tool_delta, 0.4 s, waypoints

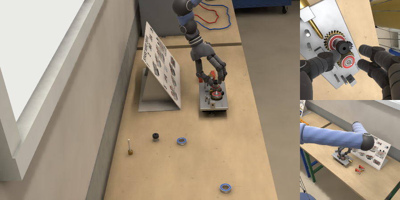R 204 1002 1760, 40 87 -29, 73 -49 -48, 32, tips 0 -29 177, 15 25 178, -15 26 178. Base. Camera 1124, -4 52 85, 100 8 0

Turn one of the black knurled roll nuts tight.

R521499499500500500501t500500500i500500500m500500500 B500500500
